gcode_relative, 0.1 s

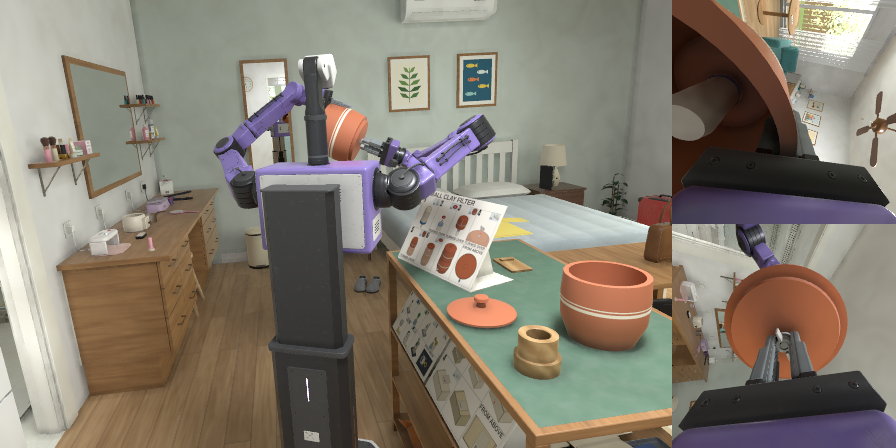R 475 -43 465, -3 93 37, -38 -35 86, 19. L 467 20 595, 1 -95 -32, -1 -32 95, 14. Base. Camera -1206 -437 601, 92 29 -25, 29 -96 -6

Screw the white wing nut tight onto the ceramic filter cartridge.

T1 G91 G1 X0.0 Y0.0 Z0.0 A0.0 B10.4 C4.6 S0.1
T2 G91 G1 X0.0 Y0.0 Z0.0 A0.0 B0.0 C0.0 S0.0
